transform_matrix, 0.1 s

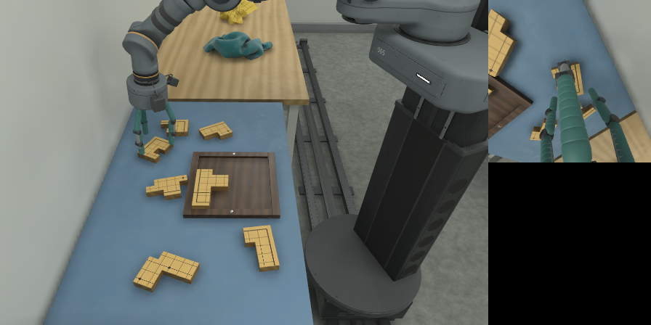R 657 -292 45, 8 -4 -100, 96 -28 8, 89. Base. Camera 713 562 694, -27 -69 -67, -93 37 1
matrix: 0.286 0.955 0.076 0.657 0.958 -0.284 -0.037 -0.292 -0.014 0.083 -0.996 0.045; gripper: 0.089
base: 0.000 0.000 0.000

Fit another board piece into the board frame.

matrix: 0.285 0.955 0.076 0.658 0.958 -0.283 -0.037 -0.291 -0.014 0.084 -0.996 0.041
